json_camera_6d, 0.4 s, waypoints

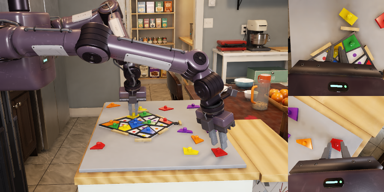R 240 150 872, 27 86 44, 59 21 -78, 27. L -46 71 1196, 1 82 57, 100 -2 1, 13. Base. Camera 443, -2 -96 -28
{"right": {"position": [0.240, 0.150, 0.872], "rotation": [0.761, -0.464, 0.452, 0.591, 0.212, -0.778], "gripper": 0.027}, "left": {"position": [-0.046, 0.071, 1.196], "rotation": [-0.023, -0.567, 0.823, 1.000, -0.024, 0.012], "gripper": 0.013}, "base": [0.000, 0.000, 0.000]}

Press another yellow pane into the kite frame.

{"right": {"position": [0.241, 0.162, 0.876], "rotation": [0.761, -0.465, 0.452, 0.592, 0.213, -0.778], "gripper": 0.000}, "left": {"position": [-0.046, 0.084, 1.200], "rotation": [-0.026, -0.564, 0.825, 0.999, -0.030, 0.011], "gripper": 0.028}, "base": [0.000, 0.000, 0.000]}
